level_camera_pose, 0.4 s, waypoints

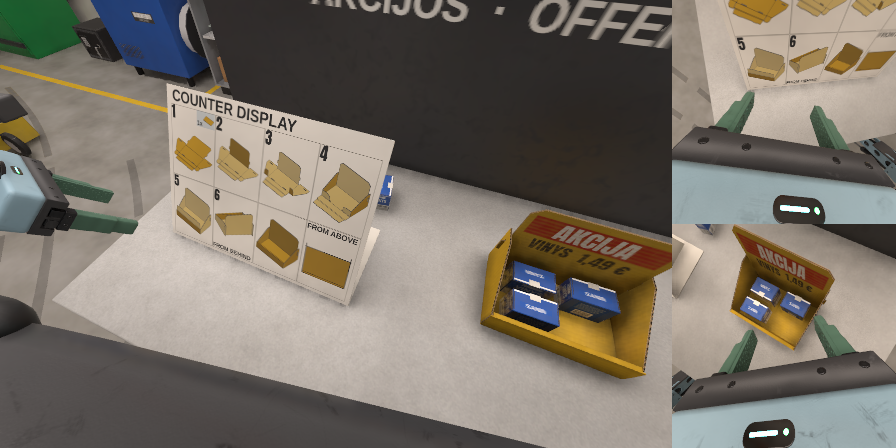R 443 298 106, -17 81 56, 95 -1 31, 80. L -328 307 265, 39 82 42, 74 0 -68, 79. Base. Head 12 52. Camera 1298, 0 79 61, 100 0 0
R611574276483581556595499531080 L418577316539582542574500432079 B500500500 E500500

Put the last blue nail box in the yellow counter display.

B505562517
